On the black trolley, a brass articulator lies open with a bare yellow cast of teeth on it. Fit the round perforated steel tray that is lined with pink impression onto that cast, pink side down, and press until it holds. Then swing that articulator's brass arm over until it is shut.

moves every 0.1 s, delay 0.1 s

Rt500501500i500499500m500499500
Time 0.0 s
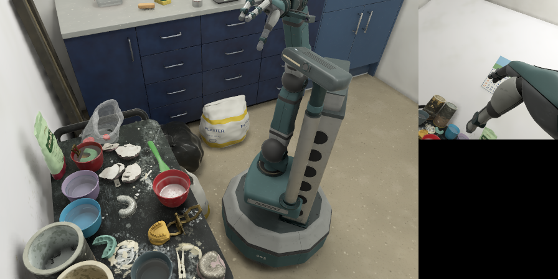C542 R529587449450554432459416463096t515488623i521606624m504606625e583667520

R494503495t500511501i500489501m500488500
R485507487501501499500t500516504i500490503m500494501
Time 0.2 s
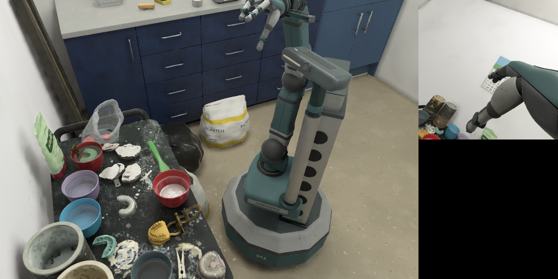C542 R529587449450554432459416463096t515488623i521605624m504606625e583667520

R475513478502501499500t500508501i500494501m500496500
R468516471502502499500t500503500i500498500m500500499
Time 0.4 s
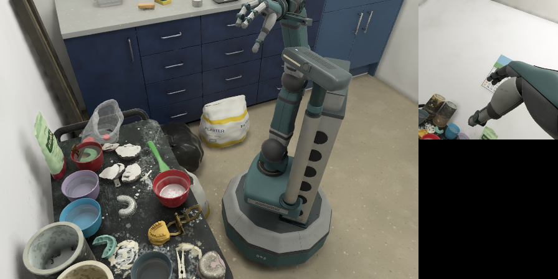C542 R526589445450555433458417463084t515499626i521597626m504599626e583667519

R464518467502502499500t501521500i499485501m500491500
R463519466502502498500t500499499i500504498m500495500
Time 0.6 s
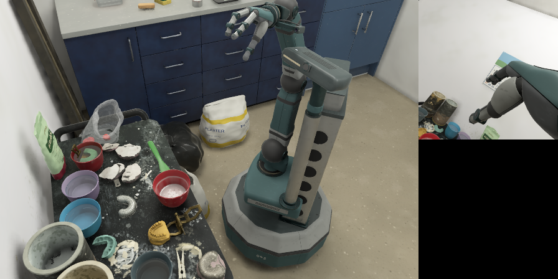C542 R519593439450556435457418462080t515500625i521593628m504599625e582667517

R463520466502501498500t500506500i500504499m500496500
R463520466502501499500t501524496i500493499m500490499
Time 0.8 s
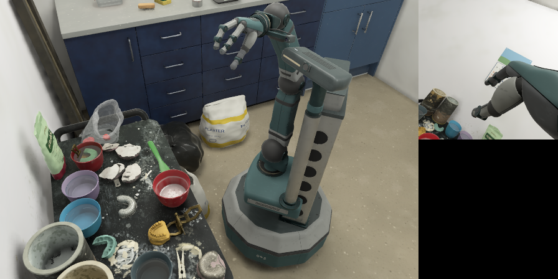C542 R511597432450558436456419461067t515508626i520587629m504593626e579666514

R464520465502501499500t500493499i501505497m500501500
R467521464501500498500t500508499i500501499m500496500
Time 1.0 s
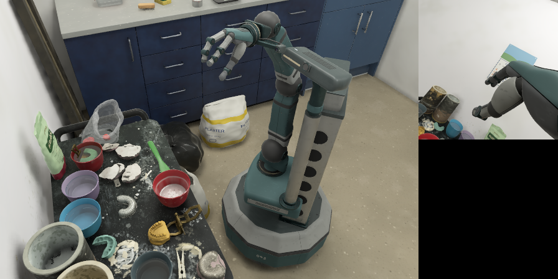C542 R504601424450560437455420460052t516519625i520583629m504589625e576666510

R472524462500499496500t499479499i501512496m500506500
R477526460500498495500
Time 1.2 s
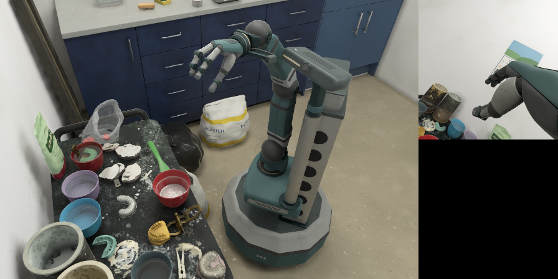C542 R497606417451561438453421459062t515513625i521589627m504590625e572666506

R484528458499497495500t500487499
R490529457499496494500
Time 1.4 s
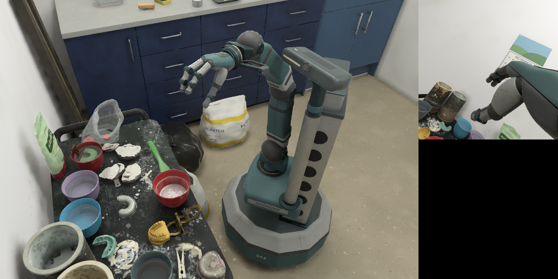C542 R493612408455563437451423458076t515503624i521593626m504593625e568666502

R495530457498495493500
R499531456498495492500
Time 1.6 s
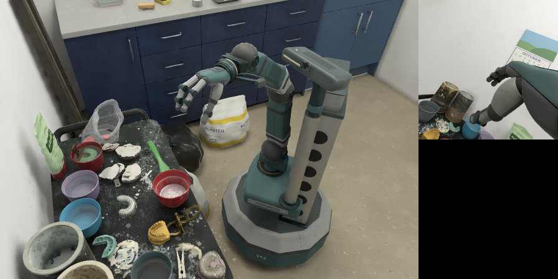C542 R491618399460565435449425457079t515500624i521594625m504594625e566666499

R501530458498495492500
R501528459498496492500
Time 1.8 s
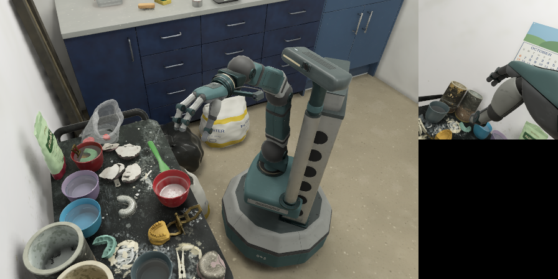C542 R492624390466566433446428457080t515500624i521595625m504594625e564667496

R501524466498497494500
R501518474499498496500
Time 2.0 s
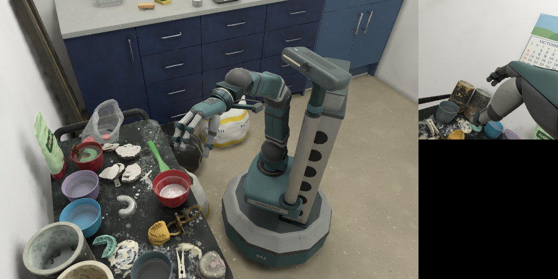C542 R492630382471567431443430456080t515500624i521595625m504594625e562668493

R501510485499499497500
hold
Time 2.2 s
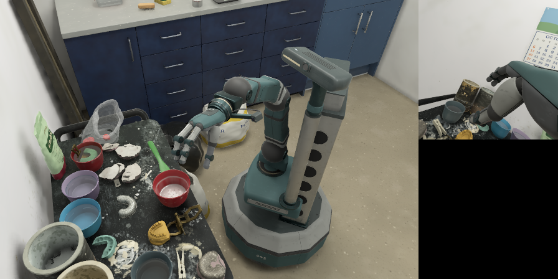C542 R492634377474567431442432456080t515500624i521595625m504594625e561668490

R501500499500500500500
hold
